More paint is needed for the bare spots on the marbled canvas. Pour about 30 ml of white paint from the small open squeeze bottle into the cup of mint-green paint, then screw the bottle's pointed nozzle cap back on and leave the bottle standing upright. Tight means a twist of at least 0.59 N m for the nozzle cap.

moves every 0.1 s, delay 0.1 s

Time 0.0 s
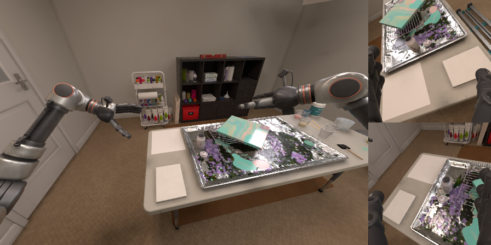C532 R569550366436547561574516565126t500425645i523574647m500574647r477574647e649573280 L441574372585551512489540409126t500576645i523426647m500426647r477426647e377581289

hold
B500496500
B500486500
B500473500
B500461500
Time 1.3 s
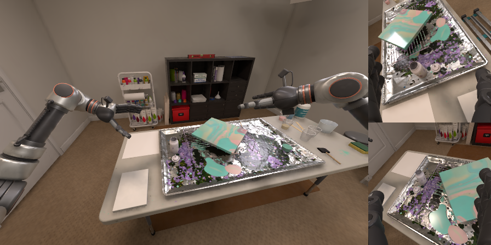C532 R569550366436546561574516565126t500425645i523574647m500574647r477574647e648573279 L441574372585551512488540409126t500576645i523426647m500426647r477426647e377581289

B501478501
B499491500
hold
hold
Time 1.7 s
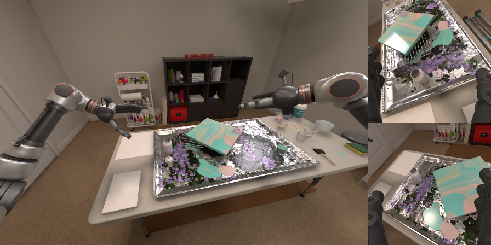C532 R569550366436546561574516565126t500425645i523574647m500574647r477574647e649573280 L441574372585551512488540409126t500576645i523426647m500426647r477426647e377581289

hold
hold
hold
hold
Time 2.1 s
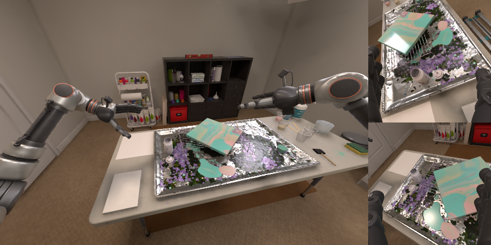C532 R569550366436547561574516565126t500425645i523574647m500574647r477574647e649573279 L441574372585551512489540409126t500576645i523426647m500426647r477426647e377581289

hold
hold
hold
L502502502500499499500
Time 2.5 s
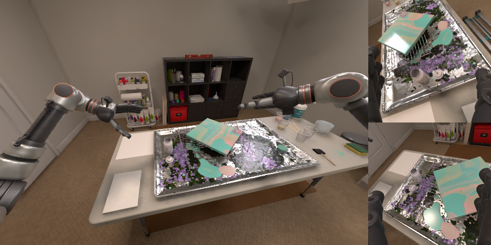C532 R569550366436547561574516565126t500425645i523574647m500574647r477574647e649573279 L441574372585551512489540409126t500576645i523426647m500426647r477426647e377581289

L504505504499498499500t500498500i500502500m500502500r500502500
L507511508497496498500t500496502i500502501m500502501r500502501
L510516512496494497500t500498500i500502500m500502500r500502500
L513521515496492495500t500497501i500501500m500501500r500501500
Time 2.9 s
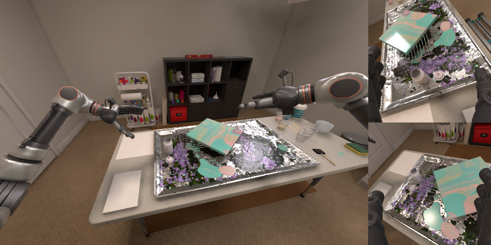C532 R569550366436547561574516565126t500425645i523574647m500574647r477574647e649573280 L444579376586549515495537407126t500573646i523428647m500428647r477428647e379584289

L516525518495490494500t500491503i500505502m500505502r500505502
L518527520494489494500t500497500i500503500m500503500r500503500
L518527521494489494500t500498499i500504500m500504500r500504500
L519527521495488494500i500502499m500502499r500502499
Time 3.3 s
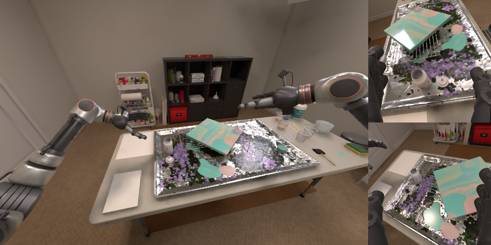C532 R569550366436547561574516565126t500425645i523574647m500574647r477574647e649573280 L452590384587543524512529405118t500568647i523432648m500432648r477432648e385591290

L519528521494488494500t500497498i500502499m500502499r500502499
L519528521494489493500t500498499i500503499m500503499r500503499
L518527521494489493500t500495499i500506499m500506499r500506499
L518528521494488494500t500497500i500504500m500504500r500504500
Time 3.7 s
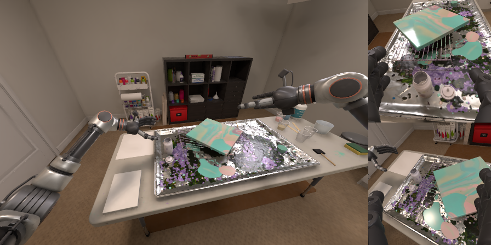C532 R569550366436547561574516565126t500425645i523574647m500574647r477574647e649573279 L460602394586537535530517406112t500566645i523436647m500436647r477436647e392599291

L519527521495488494500t500495500i500505500m500505500r500505500
L519527520495489494500t500493500i500505500m500505500r500505500
L518525520495489494500t500495500i500505500m500505500r500505500
L515522517495490495500t500495500i500505500m500505500r500505500e516507503
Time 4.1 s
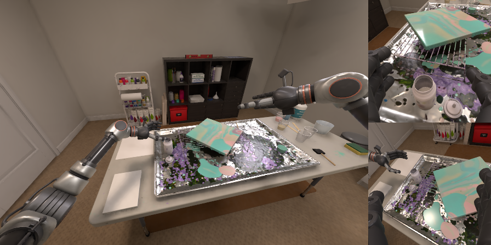C532 R569550366436547561574516565126t500425645i523574647m500574647r477574647e649573279 L468614403583532546547506412100t500560645i523442646m500442646r477442646e401604293

L512518513496492496500t500499500i500505500m500505500r500505500
L508512509498495498500t500499500
L504507505499497499500t500498500
L502503503t500497499
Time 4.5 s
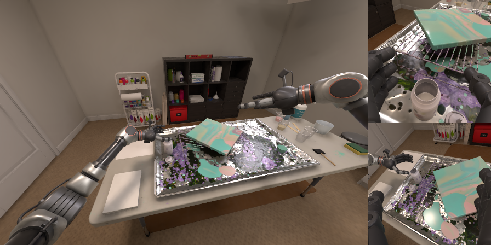C532 R569550366436547561574516565126t500425645i523574647m500574647r477574647e649573279 L472619407580531551554500416094t500558645i523447646m500447646r477447646e406606294

Lt500497500i500503500m500503500r500503500
Lt500493500i500505500m500505500r500505500
Lt500499500i500501500m500501500r500501500
Lt500499500i500499500m500499500r500499500
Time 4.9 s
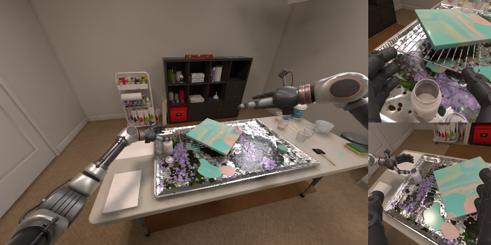C532 R569550366436547561574516565126t500425645i523574647m500574647r477574647e649573280 L472620408580531551554500416086t500553645i523450646m500450646r477450646e406606294

L500505500
L500511500t500499500i500501500m500501500r500501500
L499521501499499500500t500497500i500503500m500503500r500503500
L499530501t500498500
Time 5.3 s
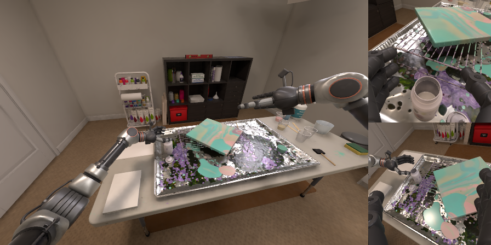C532 R569550366436547561574516565126t500425645i523574647m500574647r477574647e649573280 L472625408580531552554500416086t500553645i523449646m500449646r477449646e408607294

L500532501t500497500
L500530501t500490500i500505500m500505500r500505500
L499528500t500496500
L500526499t500497500i500505500m500505500r500505500
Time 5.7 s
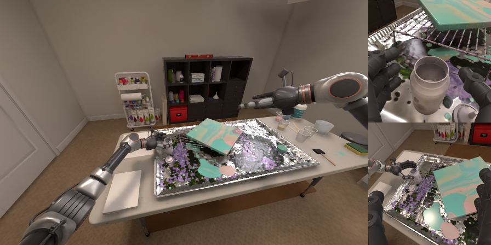C532 R569550366436547561574516565126t500425645i523574647m500574647r477574647e649573280 L471638408580531552555500416076t500547645i523454646m500454646r477454646e413610294

L500524500t500499500
L501521500i500502500m500502500r500502500
L500515500t500498500
L500509500500500500500t500499500i500502500m500502500r500502500
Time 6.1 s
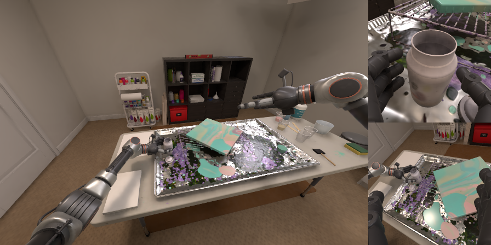C532 R569550366436547561574516565126t500425645i523574647m500574647r477574647e649573279 L471647408580531552555500416073t500547645i523456646m500456646r477456646e417611294

Lt500494500i500504500m500504500r500504500
Lt500500499i500501500m500501500r500501500
Lt500495499i500503500m500503500r500502500
Lt500501500i500499500m500499500r500499500
Lt500497500i500503500m500503500r500503500
Lt500495500i500505500m500505500r500505500
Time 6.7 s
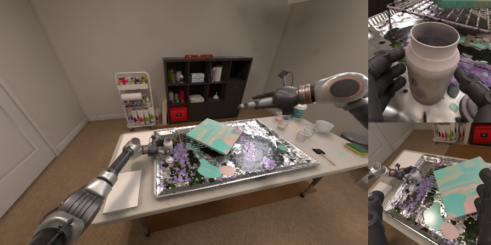C532 R569550366436547561574516565126t500425645i523574647m500574647r477574647e649573280 L472648408580531552555500416066t500543645i523459646m500459646r477459646e418610294

Lt500495500
Lt500495500i500505500m500505500r500505500
Lt500495500i500505500m500505500r500505500
Lt500495500i500505500m500505500r500505500
Lt500501500i500505500m500499500r500505500
Lt500496500i500501500m500502500r500501500
